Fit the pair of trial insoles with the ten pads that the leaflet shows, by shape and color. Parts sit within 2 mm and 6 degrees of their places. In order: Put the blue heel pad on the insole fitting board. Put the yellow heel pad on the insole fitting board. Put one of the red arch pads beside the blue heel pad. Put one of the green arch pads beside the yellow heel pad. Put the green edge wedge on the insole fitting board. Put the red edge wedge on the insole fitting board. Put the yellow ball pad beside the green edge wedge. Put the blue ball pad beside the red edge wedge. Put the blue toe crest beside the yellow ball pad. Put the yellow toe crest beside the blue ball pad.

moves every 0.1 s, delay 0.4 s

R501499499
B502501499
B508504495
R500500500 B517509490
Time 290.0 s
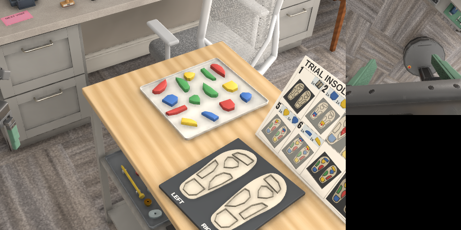C542 R390718461500600500595500469110e405615381

B526513485
B533516481
B540520477
B546523473
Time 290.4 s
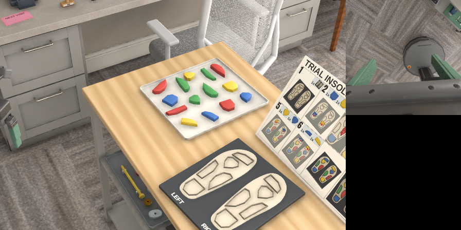C542 R392717465500600500594500467110e405615385

B551525470
B555526468
B559528466
B561529464
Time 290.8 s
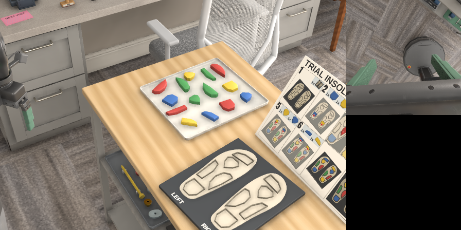C542 R398717485500600500592500461110e406615404

B562530464
B561530465
B560529465
B557527467
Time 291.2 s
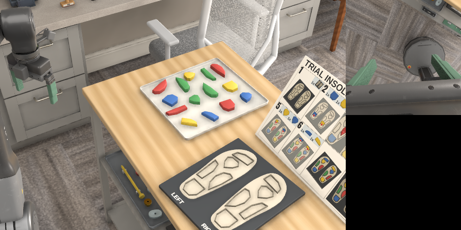C542 R410717514500600500587500451110e410615433

B553525469
B548523472
B542521475
B535518479
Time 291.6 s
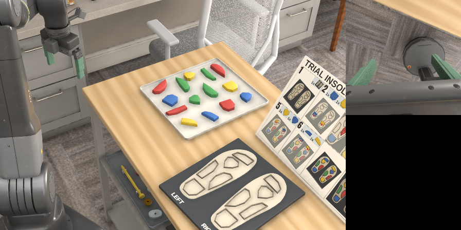C542 R426718543500600500582500442110e417615462

B528514484
B520510489
B512506493
hold
